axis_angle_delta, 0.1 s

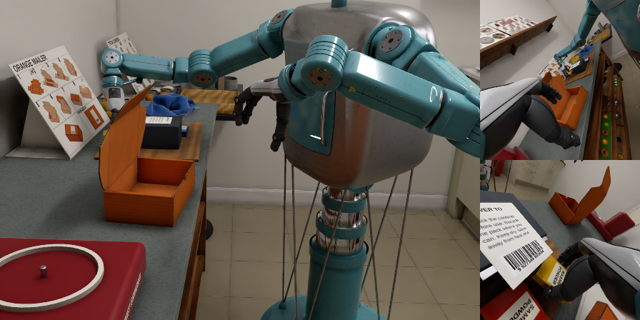R 540 -418 852, 0 0 -100, 23 97 0, 49, tips 15 12 124, 21 76 126, 4 76 125. L 423 251 1035, 8 -30 -95, -25 92 -31, 80, tips 15 0 124, 21 -95 125, 4 -94 125. Base. Camera 883 1099 1317, -42 -84 -33, -90 43 4

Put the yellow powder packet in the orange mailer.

right position: 0.9 -0.4 2.6; gripper: 3.5; thumb: 0.1 2.1 -0.3; index: 0.0 -1.4 -0.2; middle: 0.0 -0.8 -0.2
left position: 0.0 0.0 0.0; thumb: 0.0 0.0 0.0; index: 0.0 0.0 0.0; middle: 0.0 0.0 0.0
base: 0.0 0.0 0.0
